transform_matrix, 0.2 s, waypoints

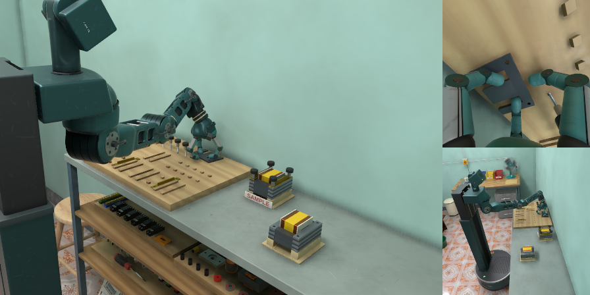R 628 260 25, 0 0 -100, -59 81 0, 46, tips 0 -31 136, 27 16 136, -28 16 136. Base. Camera -315 -943 665, 61 71 -36, 77 -64 5
matrix: -0.805 -0.593 0.004 0.628 -0.593 0.805 0.000 0.260 -0.003 -0.002 -1.000 0.025; gripper: 0.046; thumb: 0.000 -0.031 0.136; index: 0.027 0.016 0.136; middle: -0.028 0.016 0.136
base: 0.000 0.000 0.000

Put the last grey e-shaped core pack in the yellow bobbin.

matrix: -0.806 -0.592 0.001 0.628 -0.592 0.806 0.000 0.260 -0.001 0.000 -1.000 0.024; gripper: 0.044; thumb: 0.000 -0.030 0.136; index: 0.025 0.015 0.136; middle: -0.026 0.015 0.136
